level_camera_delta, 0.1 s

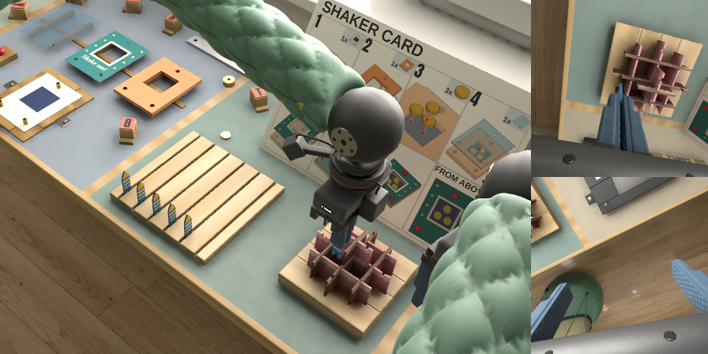R 238 620 364, 0 100 0, 61 0 -79, 110. L 141 738 584, -1 100 1, 64 0 77, 3. Camera 903, 4 73 68, 100 -5 0

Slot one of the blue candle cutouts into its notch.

R500500500 L500507500500500500498
